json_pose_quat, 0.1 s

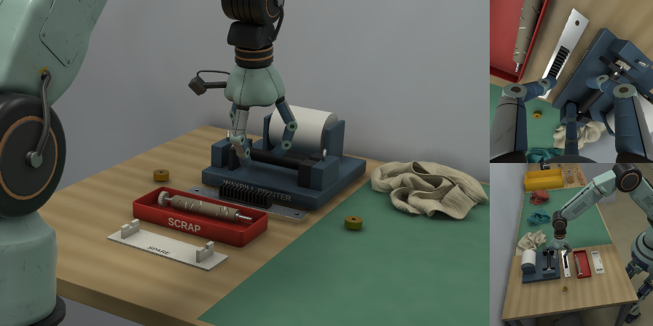R 508 -187 90, 11 -4 -99, 94 -31 12, 53, tips 0 -34 146, 29 17 147, -30 17 146. Base. Camera -737 -372 519, 93 15 -34, 17 -98 4
{"arm": {"position": [0.508, -0.187, 0.090], "rotation": [0.048, 0.807, 0.587, 0.033], "gripper": 0.053, "thumb": [0.000, -0.034, 0.146], "index": [0.029, 0.017, 0.147], "middle": [-0.030, 0.017, 0.146]}, "base": [0.000, 0.000, 0.000]}

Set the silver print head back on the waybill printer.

{"arm": {"position": [0.489, -0.181, 0.081], "rotation": [0.009, 0.809, 0.588, 0.003]}}
